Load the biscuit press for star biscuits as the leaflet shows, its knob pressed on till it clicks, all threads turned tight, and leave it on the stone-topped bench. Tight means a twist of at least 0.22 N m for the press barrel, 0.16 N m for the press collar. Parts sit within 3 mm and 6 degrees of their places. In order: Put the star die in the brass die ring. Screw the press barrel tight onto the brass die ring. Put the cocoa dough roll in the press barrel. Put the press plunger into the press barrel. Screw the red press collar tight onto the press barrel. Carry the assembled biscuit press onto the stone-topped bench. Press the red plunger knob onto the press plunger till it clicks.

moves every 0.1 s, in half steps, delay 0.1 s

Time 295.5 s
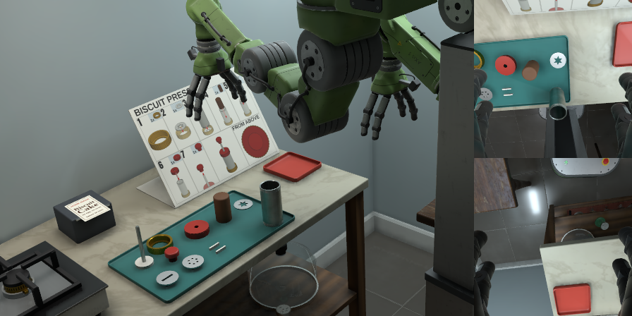C527 R578685635500600500421500438126t518426647i518574647m482574647r482426647e618650576 L469666646500600500579500562126t518574647i518426647m482426647r482574647e504620580

E527506
E560514
E595523
E622529
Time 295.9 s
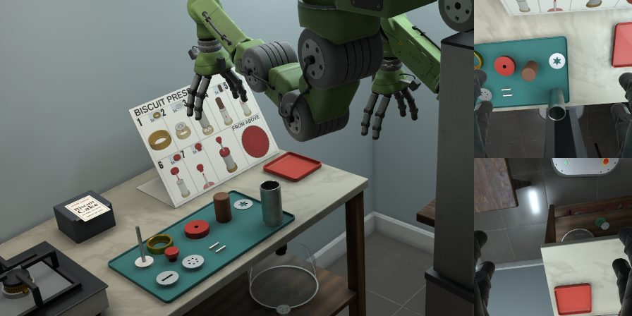C527 R578685636500600500421500438126t518426647i518574647m482574647r482426647e618650576 L469666647500600500579500562126t518574647i518426647m482426647r482574647e504620580

E635532
E633532
E614528
E583520
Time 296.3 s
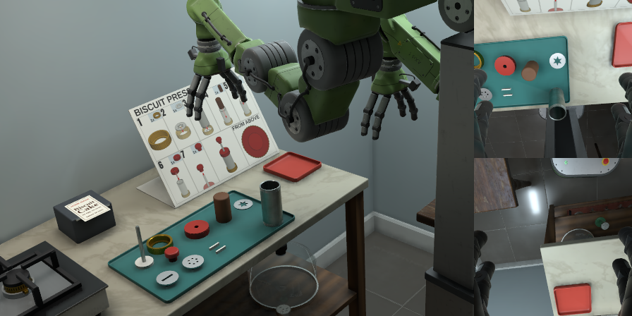C527 R578685635500600500421500438126t518426647i518574647m482574647r482426647e618650576 L469666647500600500579500562126t518574647i518426647m482426647r482574647e504620580

hold
hold
hold
hold
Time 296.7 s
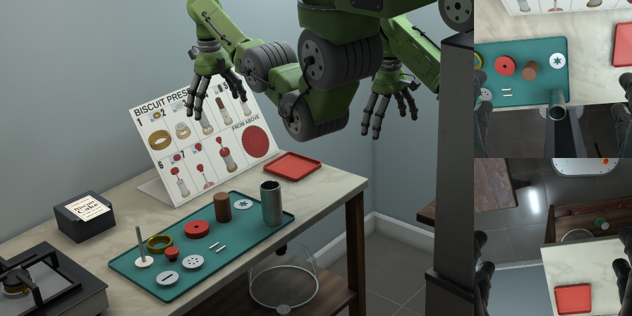C527 R578685635500600500421500438126t518426647i518574647m482574647r482426647e618650576 L469666647500600500579500562126t518574647i518426647m482426647r482574647e504620580

hold
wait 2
L506506494500484500500t500495500i500505500m500505500r500495500
L509516490500466500500t500489500i500511500m500511500r500489500
L514526486500446500500t500488500i500512500m500512500r500488500
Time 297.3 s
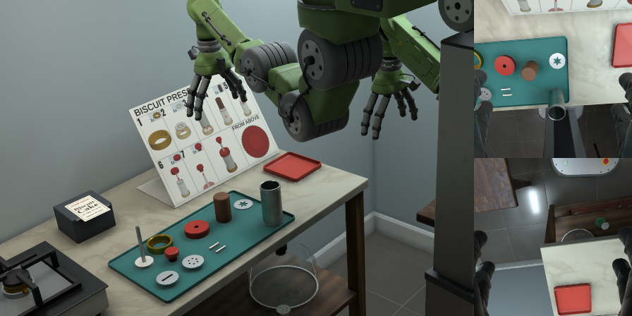C527 R578685635500600500421500438126t518426647i518574647m482574647r482426647e618650576 L469666647500600500576500565126t518573647i518427647m482427647r482573647e505621580

L516530486500434500500t500490500i500511500m500511500r500489500
L517536483500424500500t500493500i500511500m500511500r500489500
L519540482500422500500t500495500i500511500m500511500r500489500
L520544480500422500500t500495500i500511500m500511500r500489500
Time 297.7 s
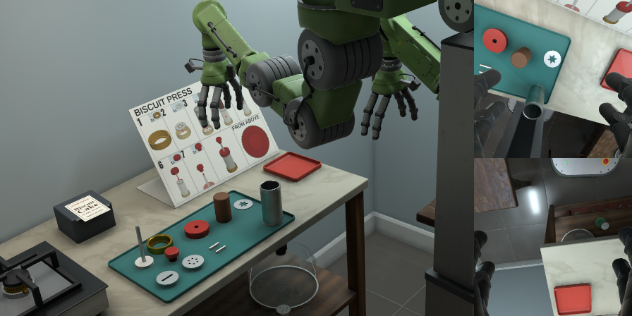C527 R578685635500600500421500438126t518426647i518574647m482574647r482426647e618650576 L472672644500600500541500591102t518559647i518442647m482442647r482558647e507629578

L522546479500424500500t500494500i500511500m500511500r500489500
L523548481500424500500t500493500i500504500m500504500r500496500
L521546482500424500500t500492500i500504500m500504500r500496500
L520542484500422500500t500491500i500503500m500503500r500497500
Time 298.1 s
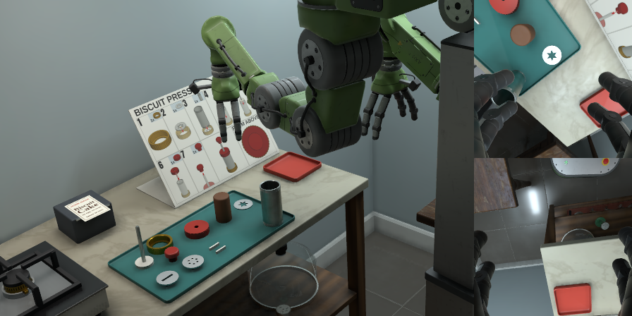C527 R578685635500600500421500438126t518426647i518574647m482574647r482426647e618650576 L477682641500600500487500599082t518552647i518454647m482454647r482546647e510640574

L516538486500426500500t500499500i500507500m500507500r500493500
L513532489500440500500t500490499i500522497m500522497r500478497
L509528490500456500500t500499500i500501500m500501500r500499500
L506522494499476498500t500497500i500501500m500501500r500499500
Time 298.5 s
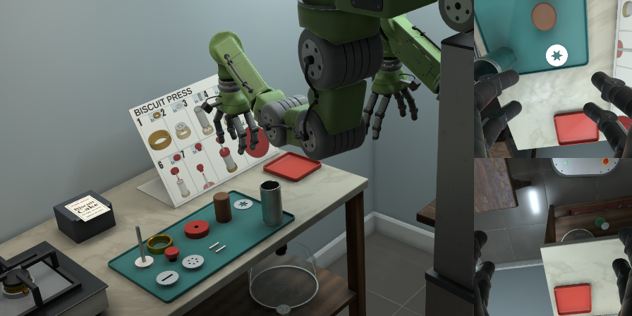C527 R578685635500600500421500438126t518426647i518574647m482574647r482426647e618650576 L480690638500600500440500580068t518545647i518461647m482461647r482539647e512649571

L502516495t500502500i500489501m500489501r500511501
L501508497500498500500
L501502497
hold
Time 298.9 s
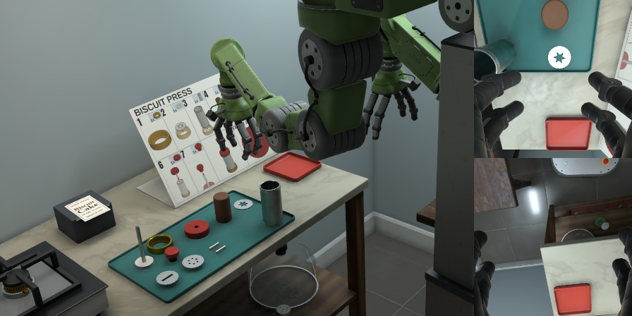C527 R578685635500600500421500438126t518426647i518574647m482574647r482426647e618650576 L481694637500600500431500573068t518543647i518459647m482459647r482541647e512652570

hold
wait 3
L501498496
hold
hold
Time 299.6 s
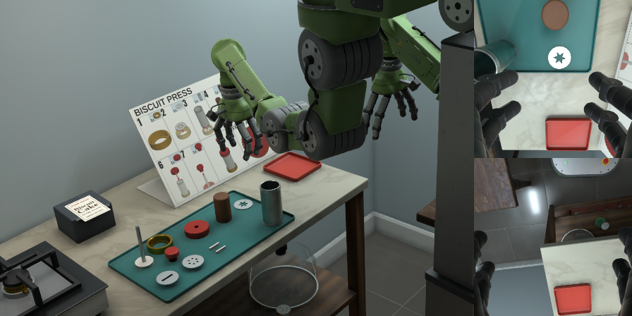C527 R578685635500600500421500438126t518426647i518574647m482574647r482426647e618650576 L481694637500600500431500573070t518543647i518457647m482457647r482543647e512652570

L501498497
hold
L501502497t500497500i500503500m500503500r500497500
L499516503t500491500i500508500m500508500r500492500
L496536506t500497500i500504500m500504500r500496500
L493556511500498500500t500487498i500519497m500519497r500481497
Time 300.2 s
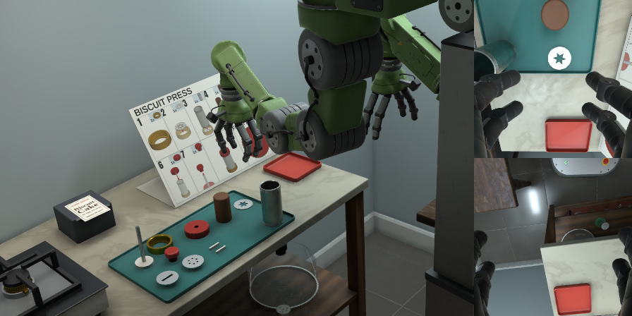C527 R578685635500600500421500438126t518426647i518574647m482574647r482426647e618650576 L480696638500600500431500573061t518538647i518461647m482461647r482539647e512652570

L493570511t500497500i500503500m500503500r500497500
L493572509t500496500i500504500m500504500r500496500
L496566506503498501500
L499552503
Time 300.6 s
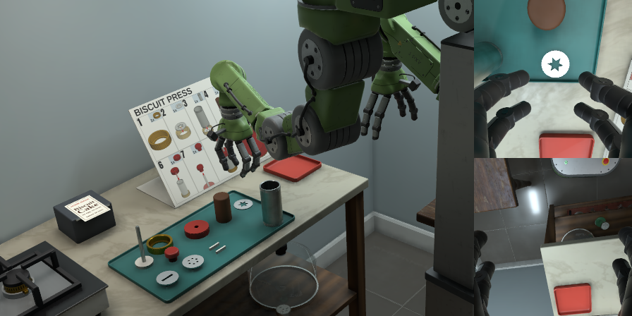C527 R578685635500600500421500438126t518426647i518574647m482574647r482426647e618650576 L479709640501600499431501572048t518533646i518469646m482469646r482531646e512656571

L500536500503498501500
L501518497
hold
hold
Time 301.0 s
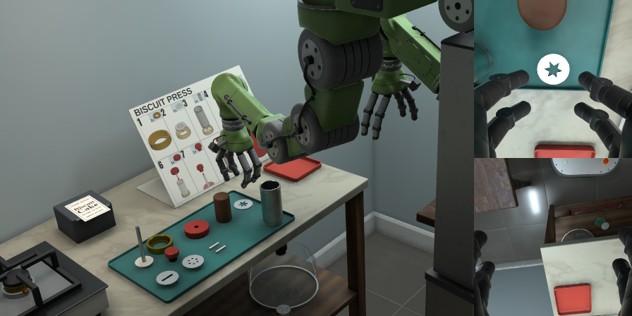C527 R578685635500600500421500438126t518426647i518574647m482574647r482426647e618650576 L479717640500600500430500571048t518532646i518468646m482468646r482532646e512659571

hold
L499518498
L499540498
L499558496
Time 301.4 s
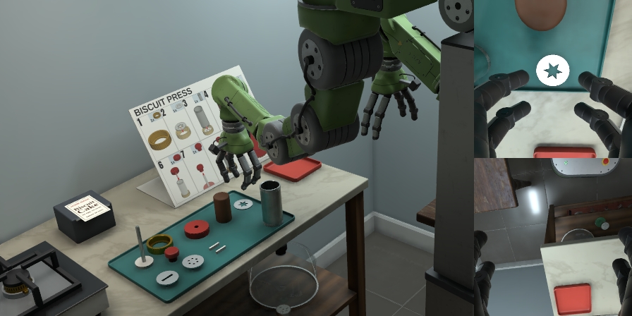C527 R578685635500600500421500438126t518426647i518574647m482574647r482426647e618650576 L479720640500600500430500571048t518532646i518468646m482468646r482532646e512659571

L499562498
L501558497
L501544497
L501530497
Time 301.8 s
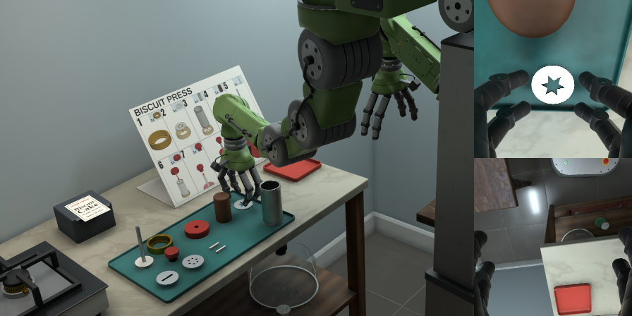C527 R578685635500600500421500438126t518426647i518574647m482574647r482426647e618650576 L478732640500600499430501571048t518532646i518468646m482468646r482532646e511661571

L501518497
L501508497
hold
hold
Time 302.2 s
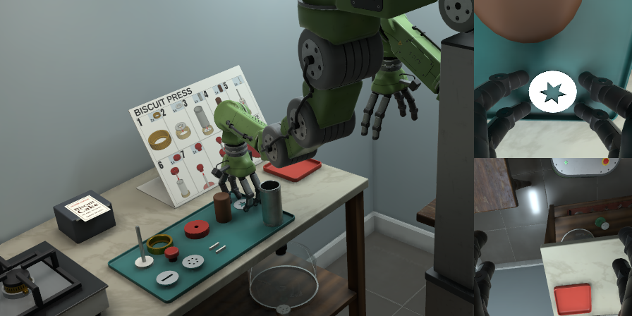C527 R578685635500600500421500438126t518426647i518574647m482574647r482426647e618650576 L478735640500600500430500571048t518532646i518468646m482468646r482532646e511661571

Lt500498500i500502500m500502500r500498500
Lt500492500i500508500m500508500r500492500
Lt500488500i500512500m500512500r500488500
Lt500488500i500511500m500512500r500488500
Lt500498499i500504499m500504499r500496499
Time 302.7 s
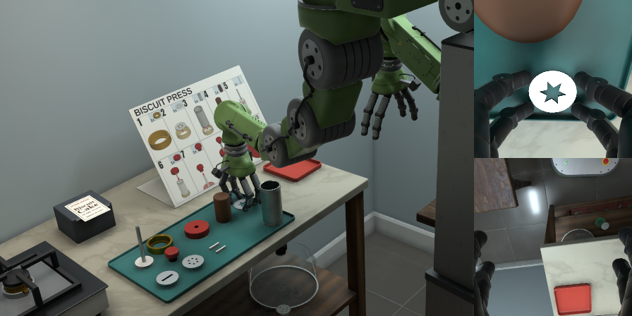C527 R578685635500600500421500438126t518426647i518574647m482574647r482426647e618650576 L478735640500600500430500571036t518526646i518474646m482474646r482526646e511661571

Lt500495498i500509497m500510497r500490497
Lt500495498i500510497m500512496r500489496
Li500511497m500513496r500487496
Lt500494499i500512497m500514496r500485496
Lt500493498i500513496m500515495r500484495
Lt500492497i500515495m500517494r500483494
L499498498i500516494m500518494r500481494
L499476498t500491496i500517493m500519493r500480493
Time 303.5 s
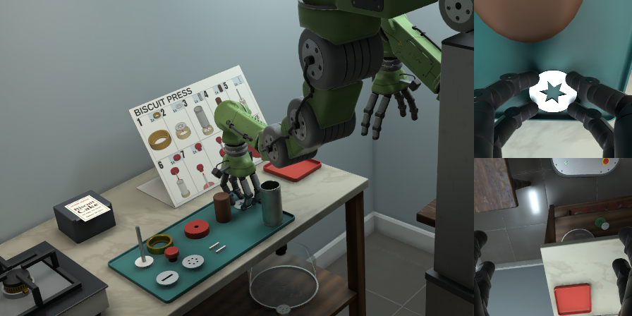C527 R578685635500600500421500438126t518426647i518574647m482574647r482426647e618650576 L478735640500600500430500571025t519519646i518478646m482477646r482524646e511661571

L499448498500498500500t500490496i500518493m500520493r500479493
L499418496500492500500i500517494m500519494r500480493
L494404489500482500500t499489496i500519493m500521492r500477492
L474402475498472501500t499487495i500521492m500524491r500475491
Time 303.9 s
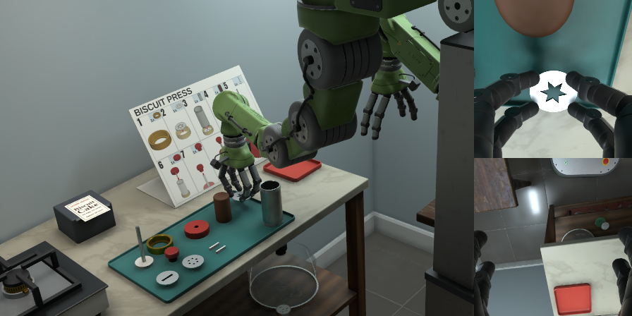C527 R578685636500600500421500438126t518426647i518574647m482574647r482426647e618650576 L478726640500600500428500570024t519519645i518479646m482477646r482524647e512661570

L453418458497464499500t499486495i500523491m500525490r500473490
L431444444497460499500
L419470434499458498500
L412494428499458498500
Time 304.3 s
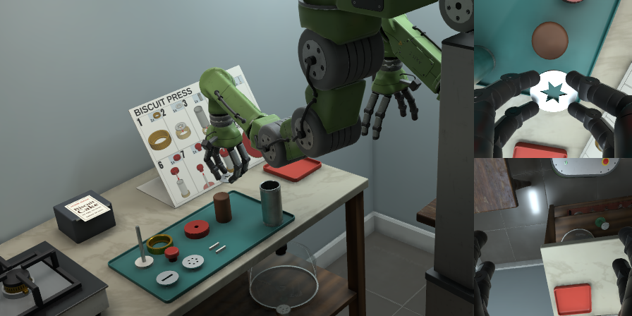C527 R578685635500600500421500438126t518426647i518574647m482574647r482426647e618650576 L469710633500600500414499551024t519520646i518479646m482478646r482525647e508659567

L414508427498458501500
L415518429498460501500t499489495i500519493m500521492r500477491
L417524430498460501500t499490496i500516494m500518493r500479492
L417530430498460501500t499491497i500515495m500517494r500480493
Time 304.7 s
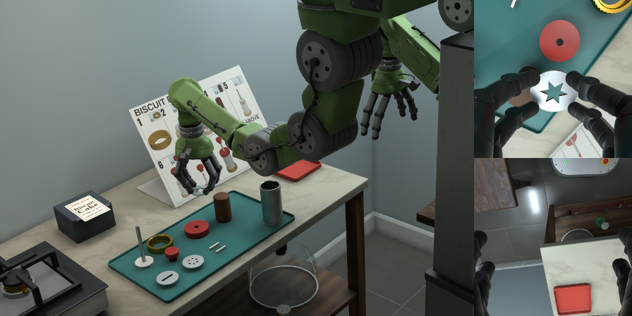C527 R578685635500600500421500438126t518426647i518574647m482574647r482426647e618650576 L451711619500600500403500523024t519520646i518479646m482478646r482525647e501659561

L420532431501460502500t499489496i500518494m500520493r500478492
L424534436501458502500t499488495i500520492m500522491r500476490
L432534442501460502500t499486494i500522491m500525490r500473489
L447528453499468503500
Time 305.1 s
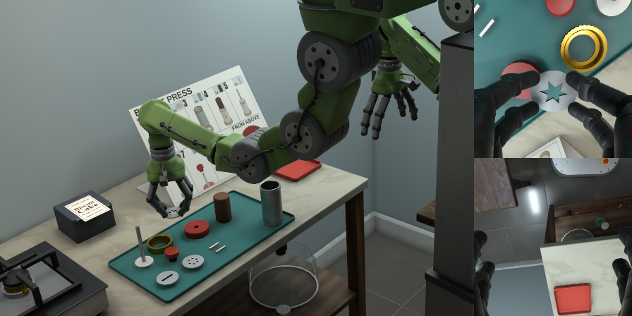C527 R578685635500600500421500438126t518426647i518574647m482574647r482426647e618650576 L434718605501600500400501494024t519520646i518479646m482478646r482525647e494660556

L465518468499476503500
L484508485
L496502495500496500500t499489496i500519493m500521492r500477492
L502498499t499491497i500515495m500517494r500481494
